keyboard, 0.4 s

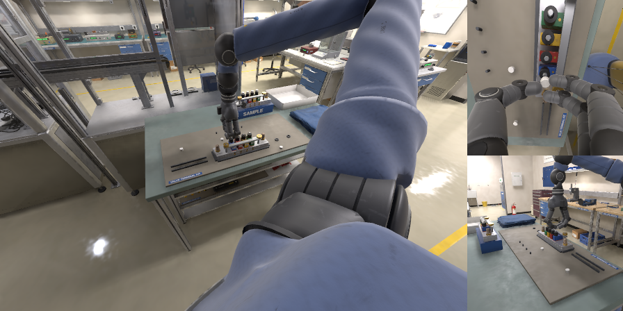R -25 468 625, -1 100 -1, 39 0 -92, 5, tips 0 -17 159, 15 15 161, -15 7 159. Base. Head -48 44. Camera 585, 0 70 72, 100 0 0

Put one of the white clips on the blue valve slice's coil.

> d1 f6 e1 x4 middle 0 1 0
